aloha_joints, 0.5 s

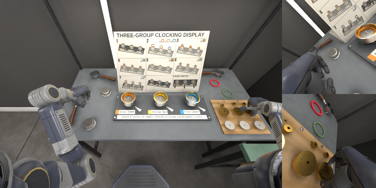R joints 87 55 -80 61 42 -38 -13, 458 -659 27, -3 -36 -93, 97 -23 5, 25, tips 15 18 124, 15 72 125, 6 44 66, -10 40 59, -21 40 54. L joints 17 16 9 111 19 -95 -29, 457 292 121, 1 0 -100, -98 19 -1, 4, tips 18 -33 106, 18 -61 108, 7 -43 74, -10 -40 66, -21 -39 60. Torso joints 665. Base. Head 0 53. Camera 107 -1 660, 60 0 -80, 0 -100 0
[0.290, 0.276, 0.153, 1.938, 0.331, -1.659, -0.515, 0.04, 0.018, -0.033, 0.106, 0.018, -0.061, 0.108, 0.007, -0.043, 0.074, -0.010, -0.040, 0.066, -0.021, -0.039, 0.060, 1.515, 0.962, -1.390, 1.071, 0.733, -0.667, -0.220, 0.26, 0.015, 0.018, 0.124, 0.015, 0.072, 0.125, 0.006, 0.044, 0.066, -0.010, 0.040, 0.059, -0.021, 0.040, 0.054, 0.665, 0.000, 0.000, 0.000, 0.000, 0.925]

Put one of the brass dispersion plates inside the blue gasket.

[0.291, 0.276, 0.153, 1.938, 0.332, -1.659, -0.516, 0.05, 0.018, -0.033, 0.106, 0.019, -0.061, 0.108, 0.007, -0.044, 0.073, -0.010, -0.040, 0.066, -0.021, -0.039, 0.060, 1.543, 0.998, -1.340, 1.235, 0.705, -0.834, -0.106, 0.10, 0.016, 0.032, 0.122, 0.017, 0.058, 0.123, 0.006, 0.045, 0.063, -0.010, 0.042, 0.056, -0.022, 0.042, 0.051, 0.665, 0.000, 0.000, 0.000, 0.000, 0.925]
